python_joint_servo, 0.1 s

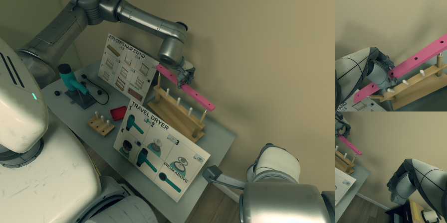R joints 149 127 -104 140 -90 85 -140, 367 -361 480, 23 -10 -97, 97 2 23, 0, tips 23 48 87, 19 51 134, 6 47 80, -10 43 71. L joints 99 47 -86 96 -110 67 -108, 649 34 306, 0 0 -100, -100 9 0, 24, tips 15 -29 134, 26 -69 136, 7 -69 135, -11 -47 60. Torso joints 731. Base. Camera 102 -264 861, 52 34 -78, 66 -75 11
right.servo_j([2.608, 2.208, -1.817, 2.447, -1.578, 1.475, -2.443])
right.gripper.move(0.000)
right.move_thumb(0.023, 0.048, 0.087)
right.move_index(0.019, 0.051, 0.134)
right.move_middle(0.006, 0.047, 0.080)
right.move_ring(-0.010, 0.043, 0.071)
left.servo_j([1.734, 0.813, -1.497, 1.670, -1.912, 1.171, -1.890])
left.gripper.move(0.024)
left.move_thumb(0.015, -0.029, 0.134)
left.move_index(0.026, -0.069, 0.136)
left.move_middle(0.007, -0.069, 0.135)
left.move_ring(-0.011, -0.047, 0.060)
torso.move(0.731)
base.move(0.000, 0.000, 0.000)

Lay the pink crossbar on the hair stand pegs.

right.move_index(0.019, 0.051, 0.135)
right.move_ring(-0.011, 0.043, 0.072)
left.servo_j([1.722, 0.823, -1.495, 1.674, -1.911, 1.159, -1.883])
left.gripper.move(0.010)
left.move_thumb(0.015, -0.054, 0.126)
left.move_index(0.024, -0.056, 0.132)
left.move_middle(0.006, -0.057, 0.129)
